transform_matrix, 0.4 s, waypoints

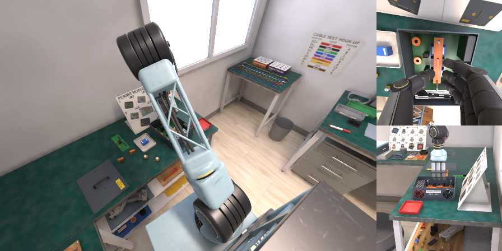R 723 -135 128, 1 -3 -100, 22 -98 3, 16, tips 0 -22 175, 30 17 177, 0 17 178, -30 17 178. Camera 7 159 861, 57 -38 -73, -55 -84 0
matrix: 0.976 0.219 0.010 0.723 0.219 -0.975 -0.032 -0.135 0.003 0.033 -0.999 0.128; gripper: 0.016; thumb: 0.000 -0.022 0.175; index: 0.030 0.017 0.177; middle: 0.000 0.017 0.178; ring: -0.030 0.017 0.178

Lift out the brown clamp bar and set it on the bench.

matrix: 0.976 0.219 0.010 0.723 0.219 -0.975 -0.032 -0.136 0.002 0.034 -0.999 0.092; gripper: 0.003; thumb: 0.000 -0.014 0.172; index: 0.030 0.013 0.176; middle: 0.000 0.013 0.176; ring: -0.030 0.013 0.176
